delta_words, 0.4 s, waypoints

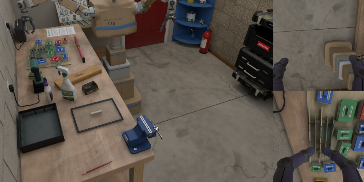R -926 876 1879, 3 100 -8, 97 -1 24, 15, tips 0 -16 146, 0 15 147. L 301 816 1873, 0 100 0, -92 0 -38, 126, tips 0 75 146, 0 -74 147. Base. Camera 1965, 1 63 78, 100 -2 0

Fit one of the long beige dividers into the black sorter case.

R left 36 down 73 near 21 ccw 1 open 1t500500500i500500500 L right 0 tipaway 0 B500500500
